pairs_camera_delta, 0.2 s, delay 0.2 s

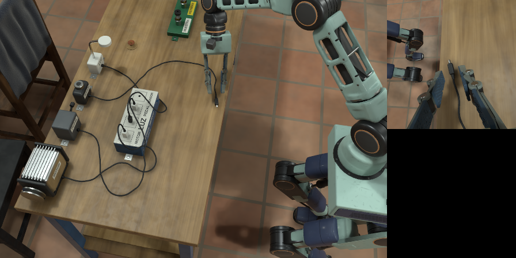R 76 -144 1322, 3 90 44, -100 5 -2, 32. Base. Camera 1107, -1 -53 -85

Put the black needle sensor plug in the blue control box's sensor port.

position x=+2 y=+27 z=+16 rotation rx=-4.5 ry=+0.1 rz=+0.1 | base forward=+0 left=+0 turn_left=+0.0
